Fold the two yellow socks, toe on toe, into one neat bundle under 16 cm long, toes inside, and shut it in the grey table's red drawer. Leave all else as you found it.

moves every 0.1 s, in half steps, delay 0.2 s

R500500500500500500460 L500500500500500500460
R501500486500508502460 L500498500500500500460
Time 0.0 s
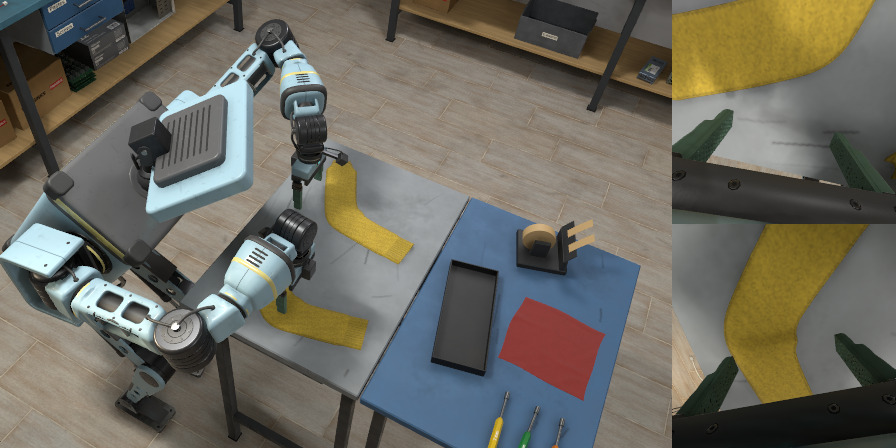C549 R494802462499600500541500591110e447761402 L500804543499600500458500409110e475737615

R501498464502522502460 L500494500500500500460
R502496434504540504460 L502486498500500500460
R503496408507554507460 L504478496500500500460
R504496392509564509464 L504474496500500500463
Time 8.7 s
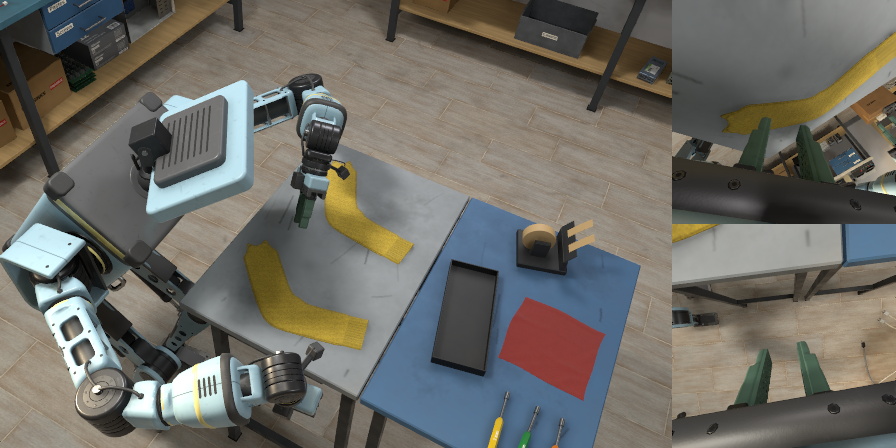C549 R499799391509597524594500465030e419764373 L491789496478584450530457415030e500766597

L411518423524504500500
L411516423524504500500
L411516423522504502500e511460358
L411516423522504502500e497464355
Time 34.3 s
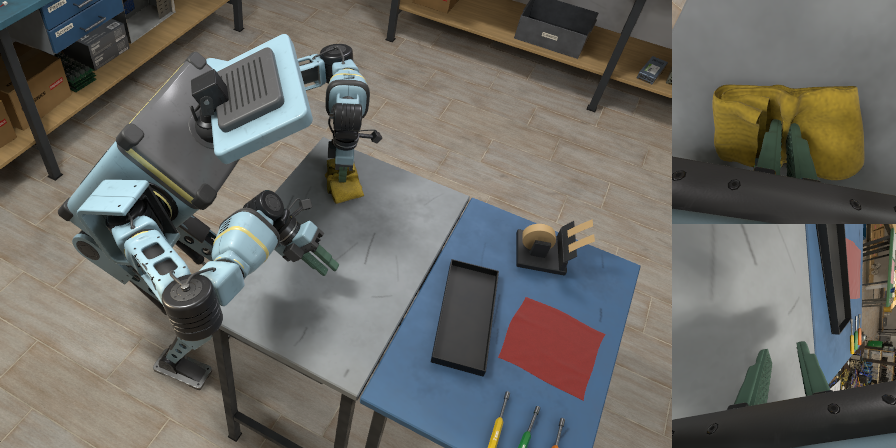C549 R516796473573564476561423480030e449751415 L523812565501600500497500400007e517768642

L499506496
L501502496
L500494498500500502500
L498476498
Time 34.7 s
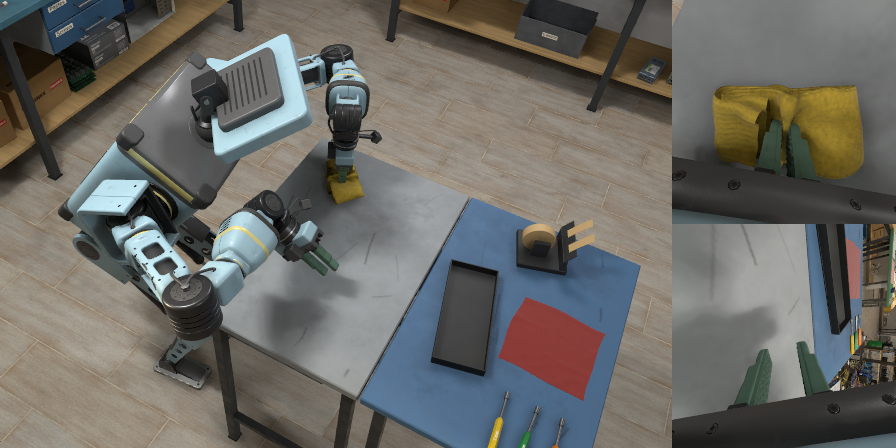C549 R516796473573564476561423480030e449751415 L523811565500600500497500400007e518768641

L498456500e499472496
L500438500
L502430498500502500500
Re500504500 L505430493500510500500e503464484
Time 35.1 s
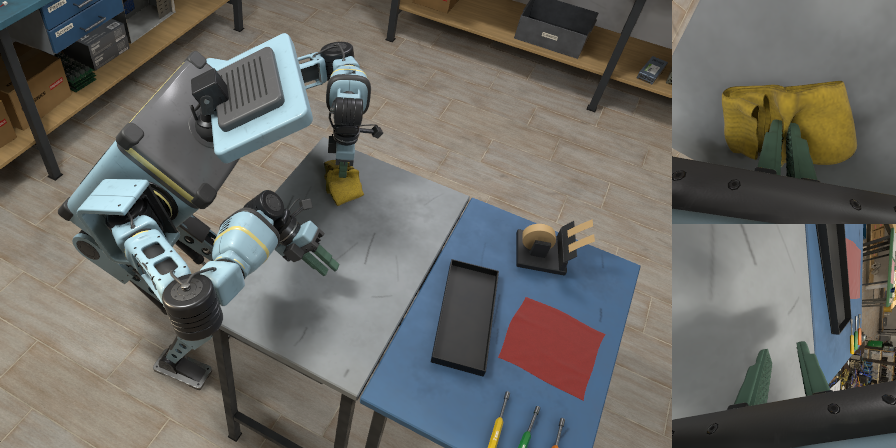C549 R516796473573564476561423480030e449750415 L523801565500600500497500400007e517764640

L509426485500516500500e500446480
L515424476500524500500e505448466
L520424469500530500500e509456457
L518440469500530500500e506460460
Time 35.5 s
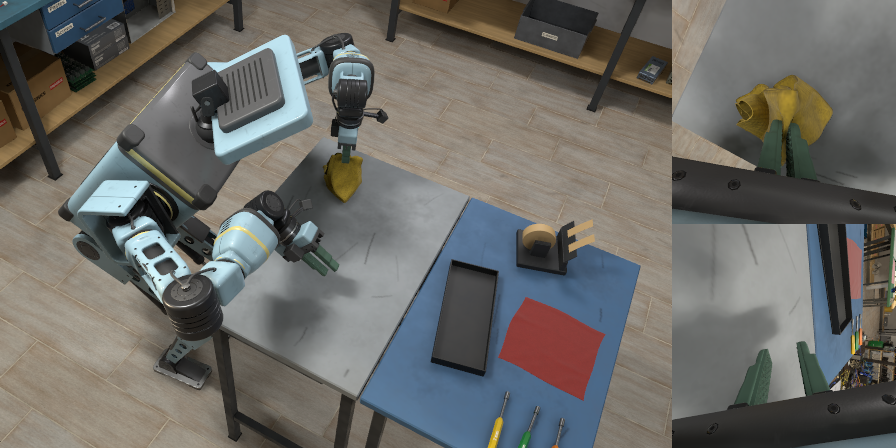C549 R516796473573564476561423480030e449751415 L525787562500600500486500401007e518754636

L515454474500526500500e500462471
L509472487500516500500e499478485
Le499492496
L502500500
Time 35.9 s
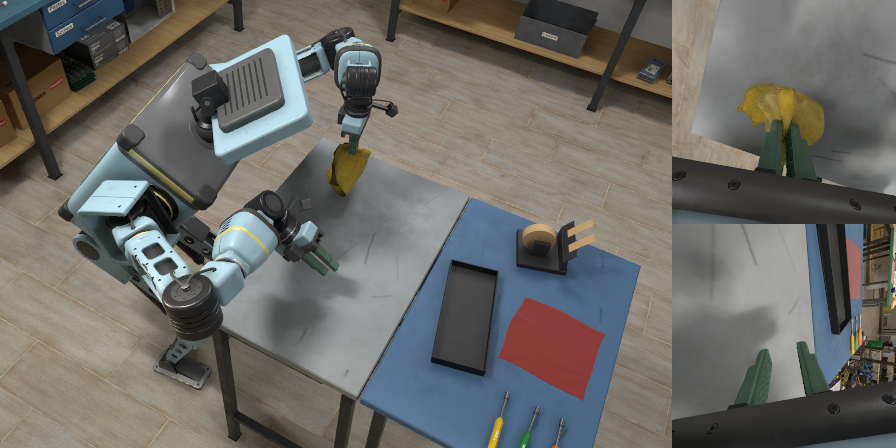C549 R516796473573564476561424480030e449751415 L528776557499600500468500405007e519747629

hold
hold
hold
hold
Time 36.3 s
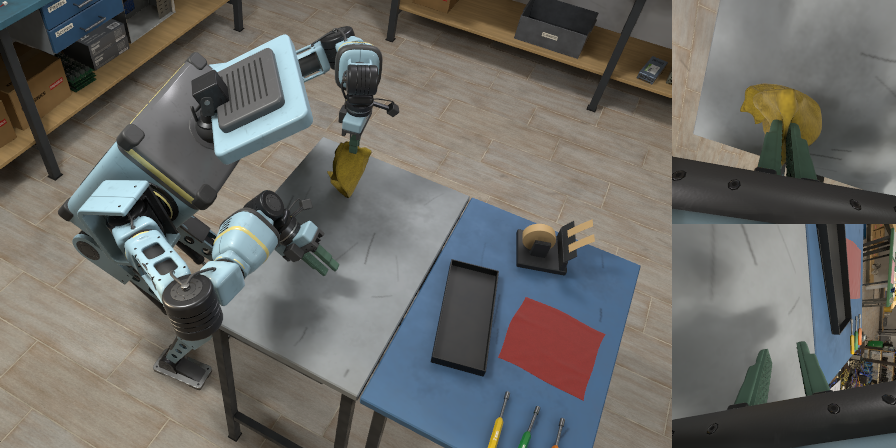C549 R516796473573564476561424480030e449751415 L529776557500600500468500405007e519747629

hold
hold
hold
hold
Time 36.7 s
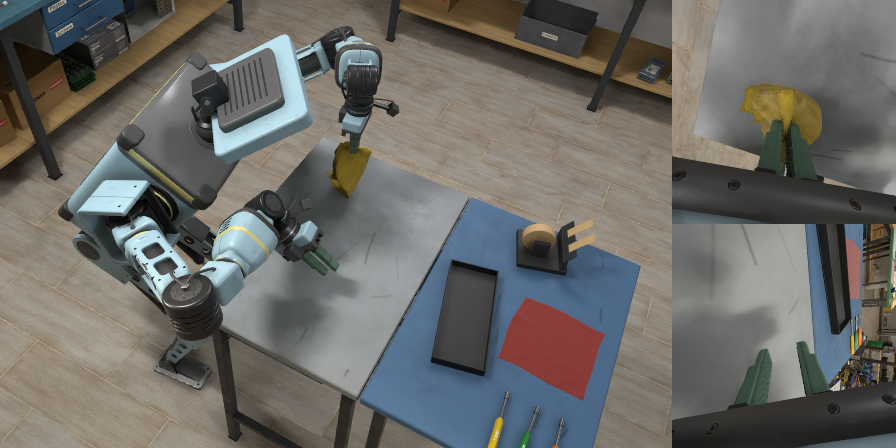C549 R516796473573564476561423480030e449751415 L529776557500600500468500405007e519747629

hold
hold
hold
hold
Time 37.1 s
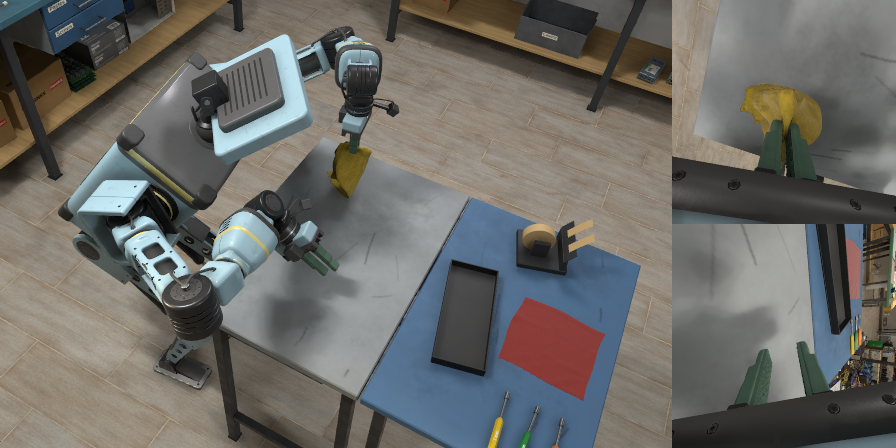C549 R516796473573564476561423480030e449751415 L529777557500600500468500405007e519747629

hold
hold
hold
hold
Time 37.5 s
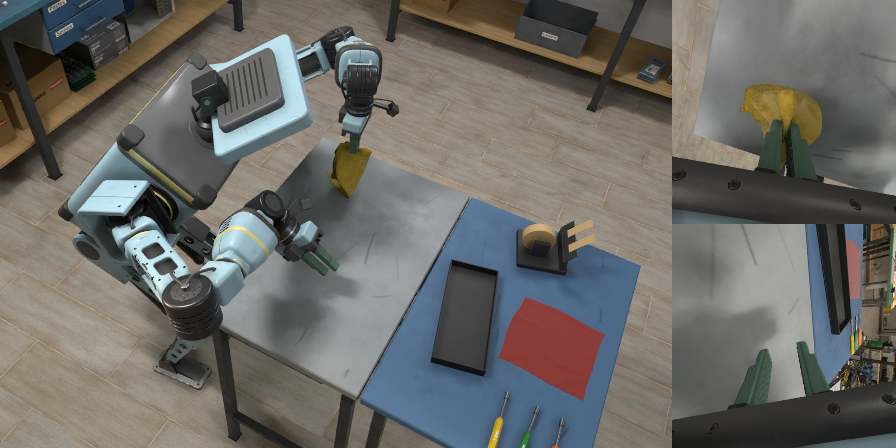C549 R516796473573564476561423480030e449751415 L529777557500600500468500405007e519747629

L505504497500480500500
L509510494500460500500
L512512492500448500500
L512512492500444500500
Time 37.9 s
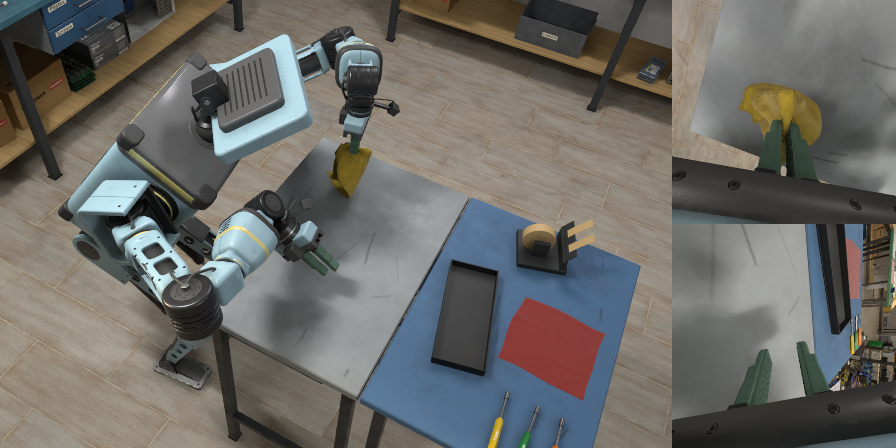C549 R516796473573564476561423480030e449751415 L530778556500600500482500402007e519747629

L512512492500442500500e498492498
L512514492498440500500
L511520494498440500500
L509528496500444500500
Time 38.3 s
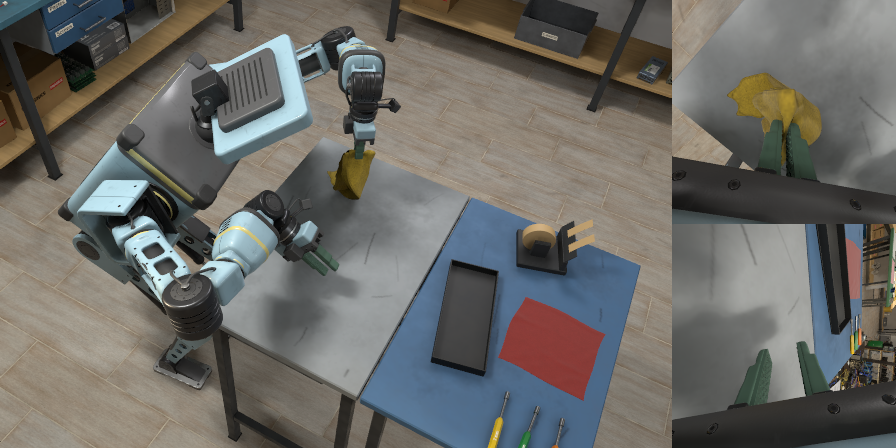C549 R516796473573564476561423480030e449751415 L532780554500600500525500403007e519746628

L504540501500460500500
L499548504500476500500
L496552507500488500500e499516514
L494552509500492500500
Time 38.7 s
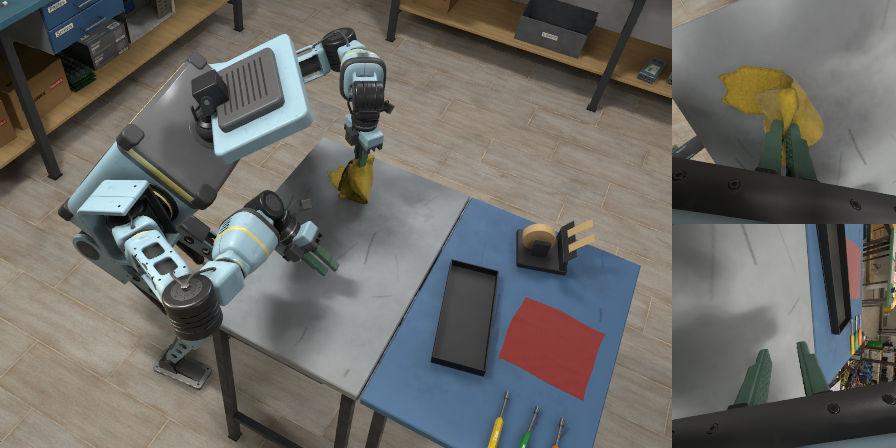C549 R516796473573564476561423480030e449751415 L533790554500600500554500416007e519749629

L494546509
L494542509500498500500
L494540509
L494540509
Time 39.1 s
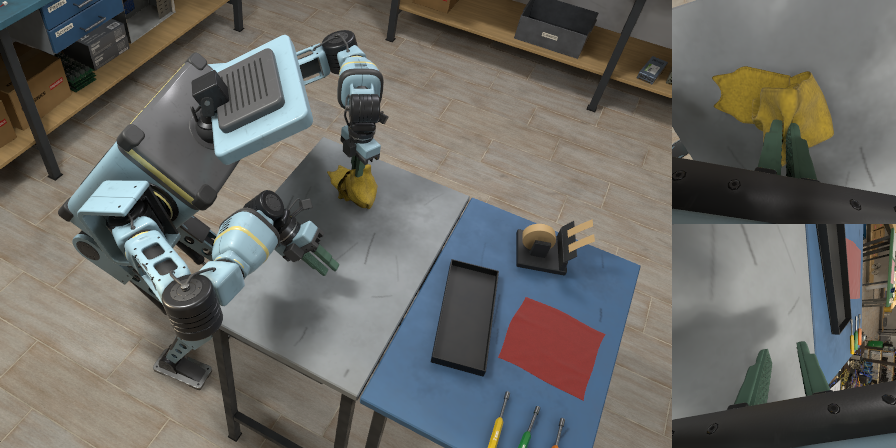C549 R516796473573564476561423480030e449751415 L532799556500600500557500418007e519753632

L494538509
L494534509
L497520505
hold
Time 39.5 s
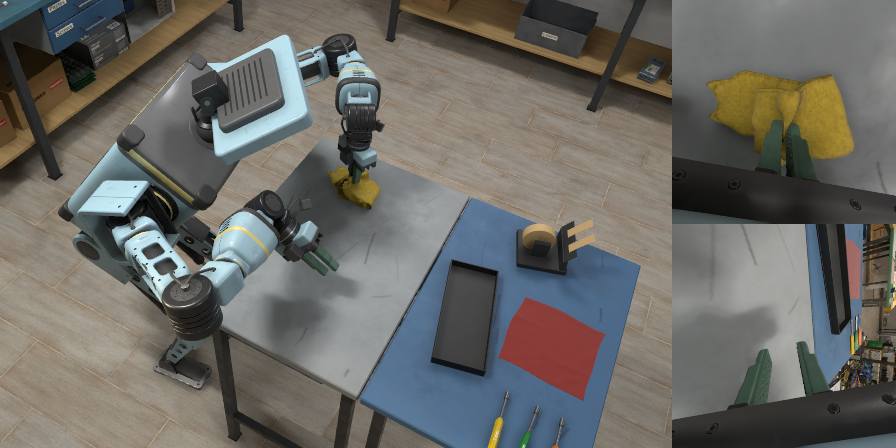C549 R516796473573564476561423480030e449751415 L530807558500600500557500418007e519757635

hold
hold
L500494500500500500540
L500486500500500500540
L502472498500500500540
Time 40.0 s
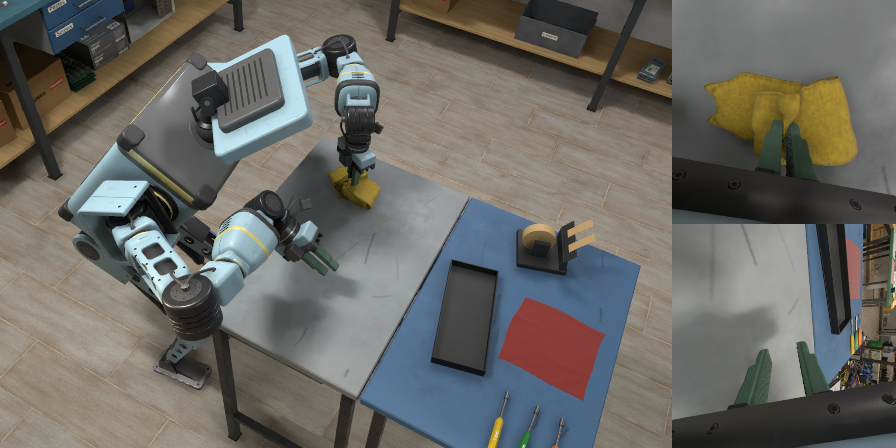C549 R516796473573564476561423480030e449751415 L530807558500600500557499418014e519757635

L506458489502500500539e501474486
L517458465505500503500
L528468442509500506500
L534486431511500508500
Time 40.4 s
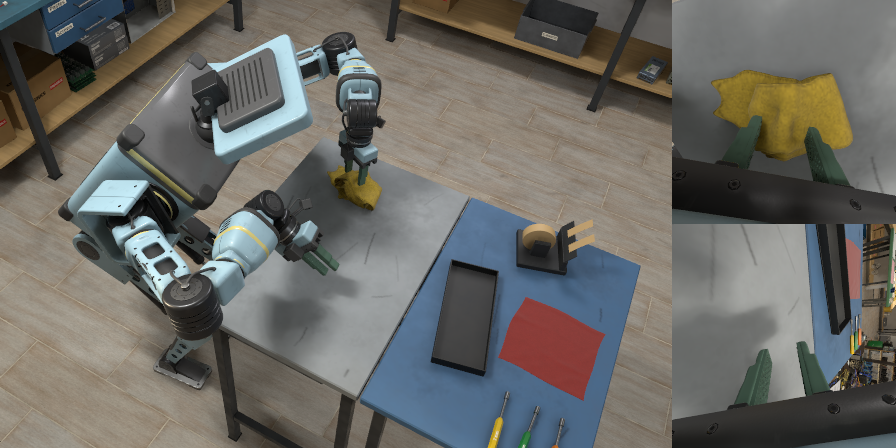C549 R516796474573564476561423480030e449751415 L532800555499600501557501418060e520752630

L531498435511500508500
L521508457
L512510480502500500500
L505506493
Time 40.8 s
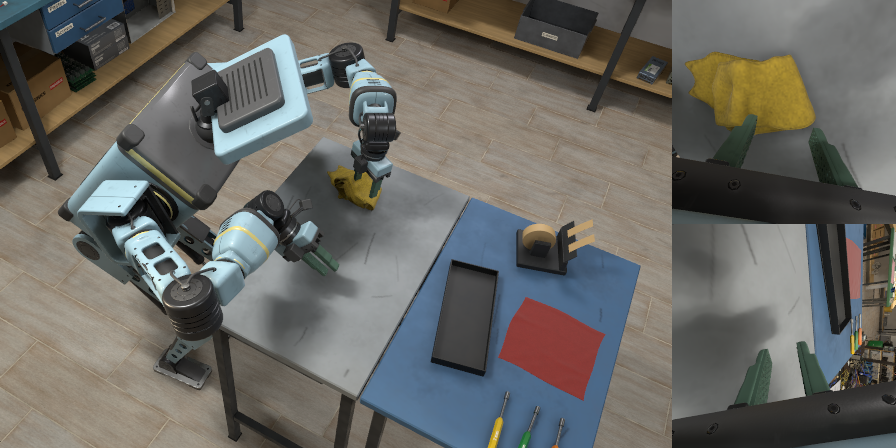C549 R516796473573564476561424480030e449751415 L538798542494599508556510418060e524751613

hold
hold
hold
L505522497
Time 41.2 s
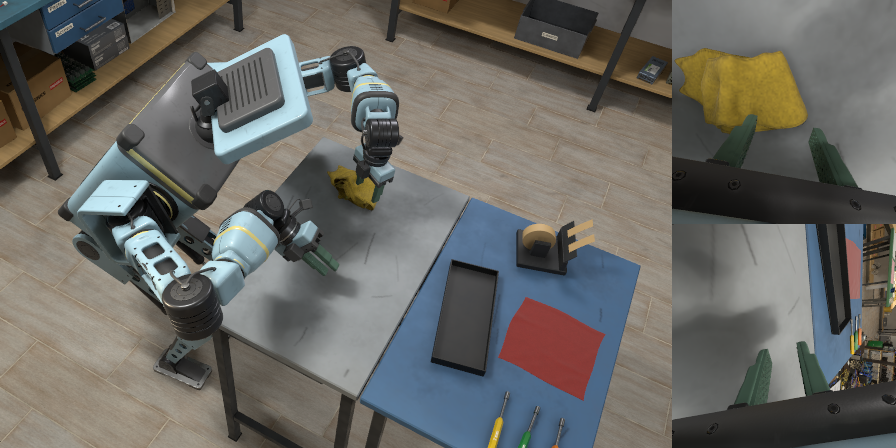C549 R516796473573564476561423480030e449751415 L539799541494599508557510418060e524751612

L509544494
L510552492
L507546493e505518493
L503540496e505512497
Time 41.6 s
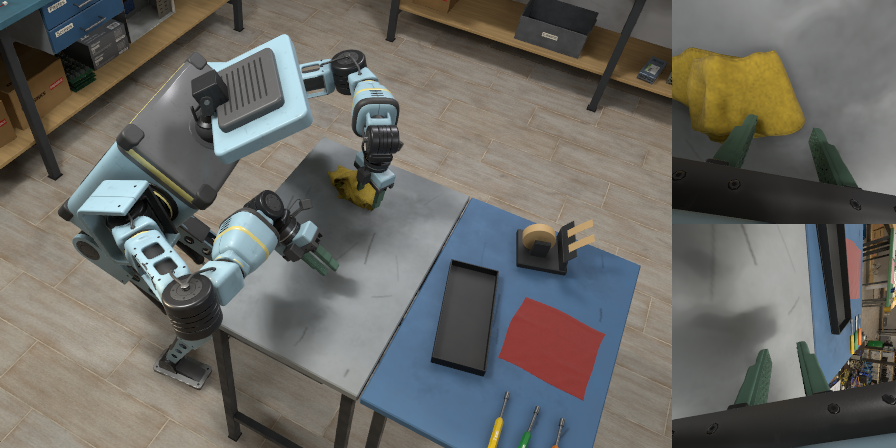C549 R516796473573564476561424480030e449751415 L541808540494599508556510418060e526755611

L500530500
L500518502
L500506500
hold
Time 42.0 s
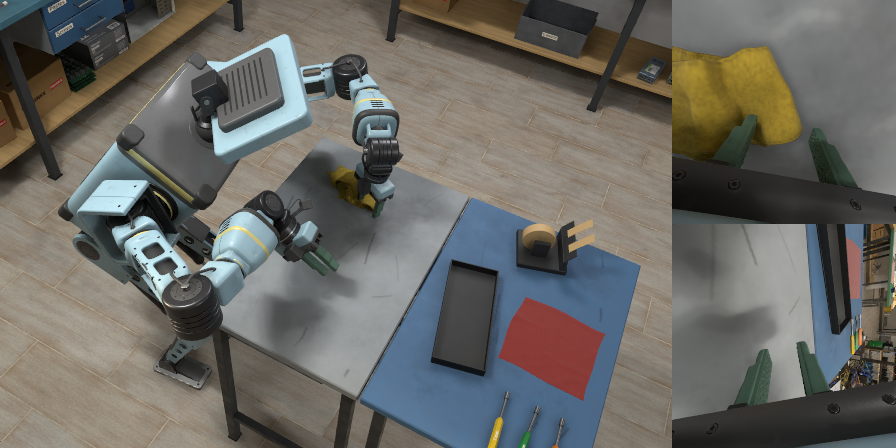C549 R516796473573564476561423480030e449751415 L541812540494599508556510418060e526757611

hold
L497504504500500500460
L495504507500500500460
L494504509500500500460
L496504507498500500490
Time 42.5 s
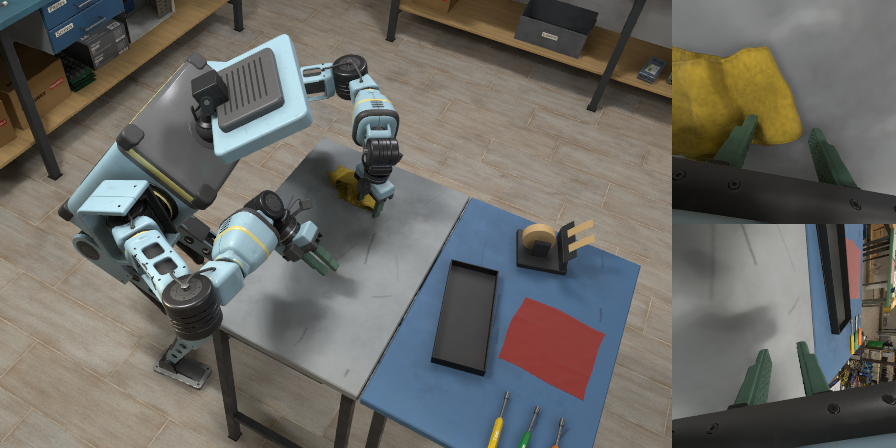C549 R516796473573564476561423480030e449751415 L540813541494599509556511418045e526757611

L497504505498500500490
L496506507500500500490
L494504509500500500490
L495504507500500500493
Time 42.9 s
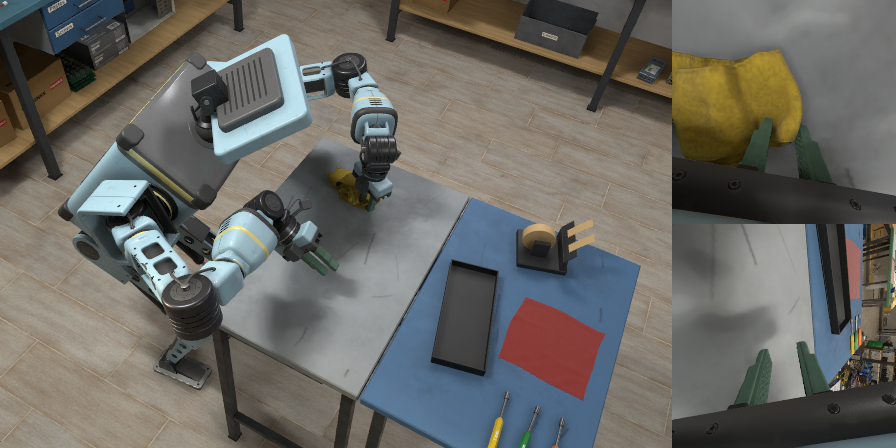C549 R516796473573564476561423480030e449751415 L539812542495599509556510418013e526757613

L496504507500500500492
L494504509500500500493
L494504509
L494504509
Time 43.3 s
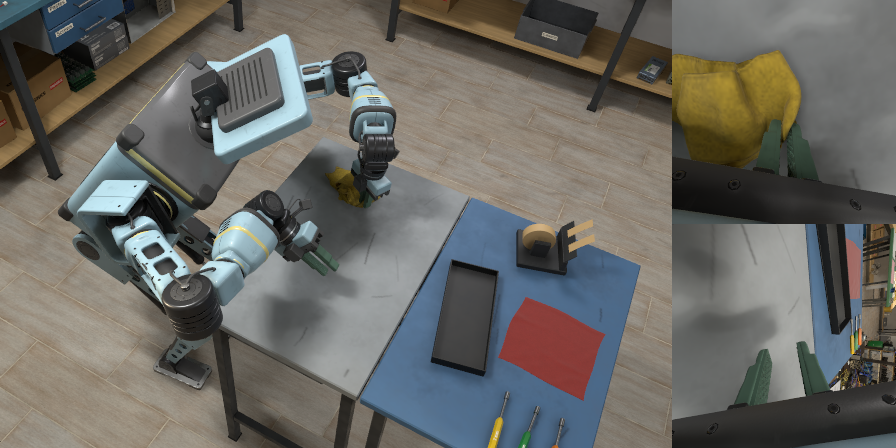C549 R516796473573564476561423480030e449751415 L538812544495600509556510418008e525757615

L496504509
L496504507
hold
hold
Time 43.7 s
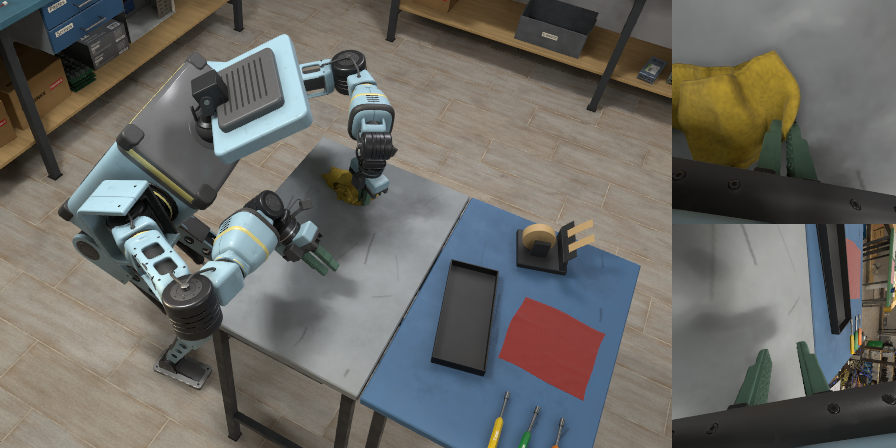C549 R516796473573564476561423480030e449751415 L537812545495600509556510418008e525757616

hold
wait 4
L497482505498500500500
L494460509496500499500
L492442511495500497500
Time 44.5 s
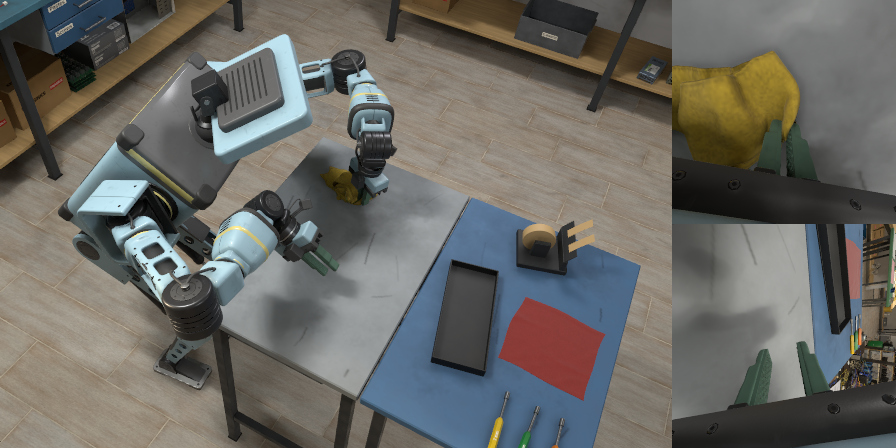C549 R516796473573564476561424480030e449751415 L537811545495600508556509418007e525757617

L491432513495502497500e486464520
L491422515495506497500
L489418514495510497500
L489412516496514497500
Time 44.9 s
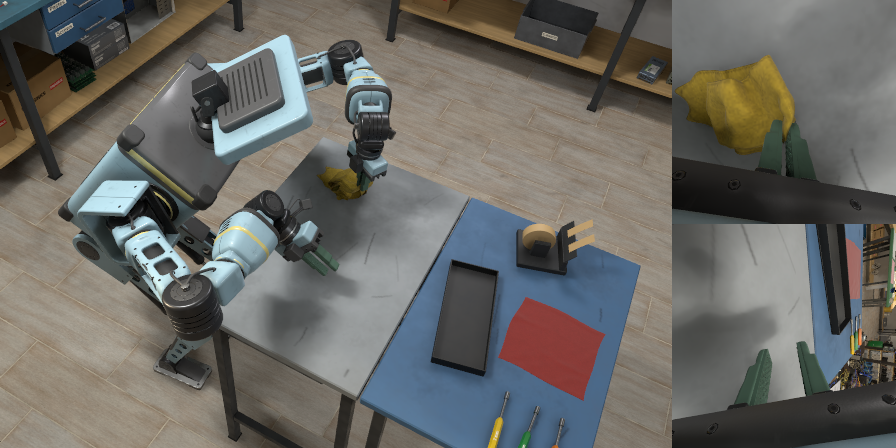C549 R516796473573564476561424480030e449751415 L535797548498600504555505417006e522750621

L488408518496518497500
L489406514496532497500
L490412510498546500500e488466498
L493422505498556500500e492470490
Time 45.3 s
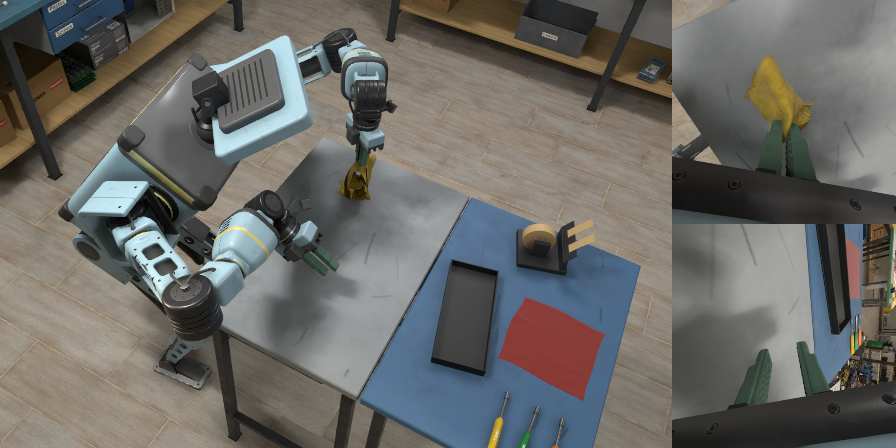C549 R516796473573564476561423480030e449751415 L533777551500600501541500409006e519743624

L498432502500560500500e495478485
L500442500500562500500e498484479
L500446498500560500500e498484479
L498454498500552498500e498484481
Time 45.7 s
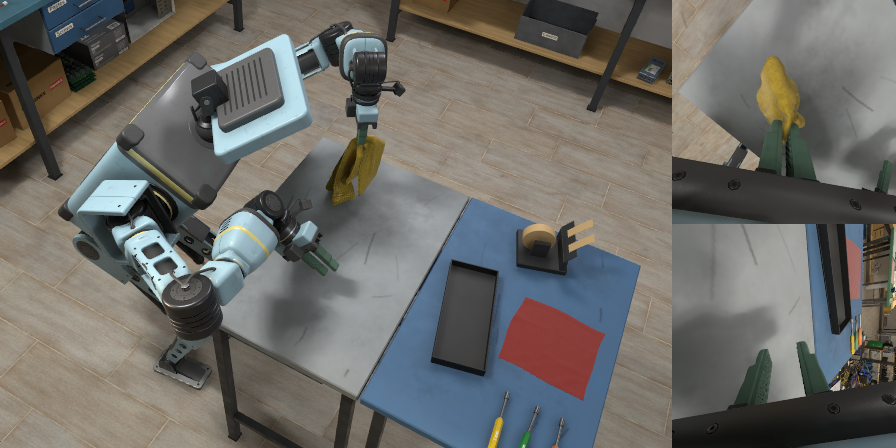C549 R516796473573564476561424480030e449751415 L532761552500600500499500400006e518738621

L498464498500542498500e492478488
L500480500500524500500
hold
hold
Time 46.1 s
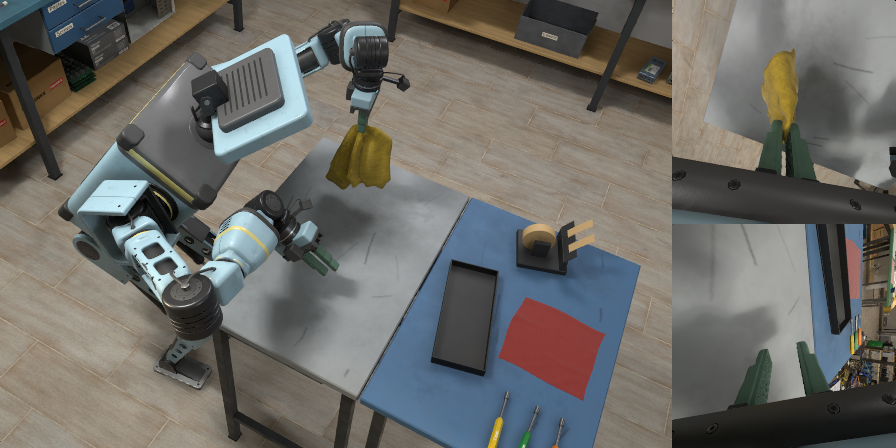C549 R516796473573564476561423480030e449751415 L532753552500600500469500405006e516734619

hold
hold
hold
hold
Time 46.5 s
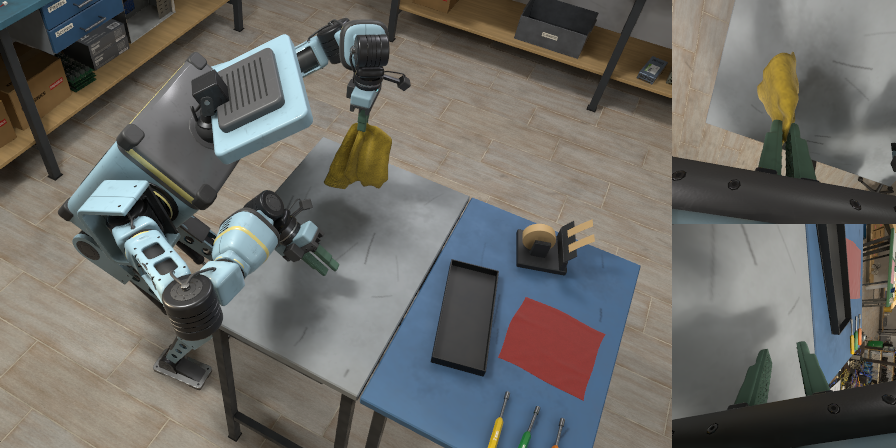C549 R516796473573564476561423480030e449751415 L532754552500600500469500405006e517734619

hold
L500502500
L503518505
L506536511502502500500
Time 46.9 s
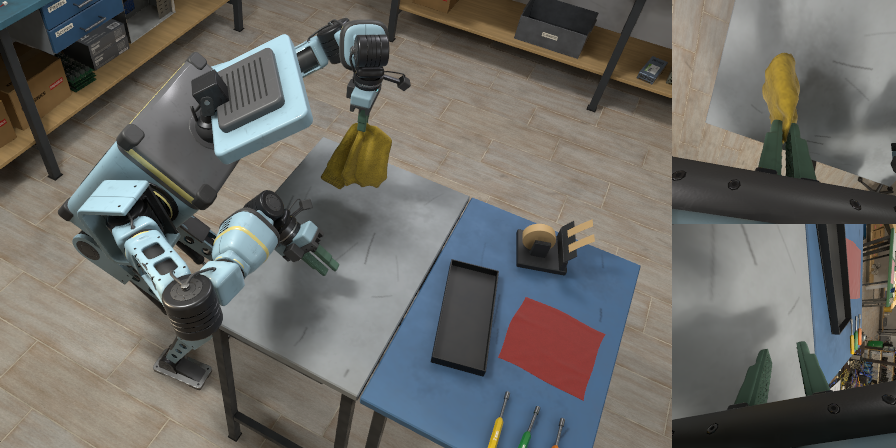C549 R516796473573564476561423480030e449751415 L532754552500600500469500405006e517735619

L508548520
L509550526
L511550535
L512546541e495526546
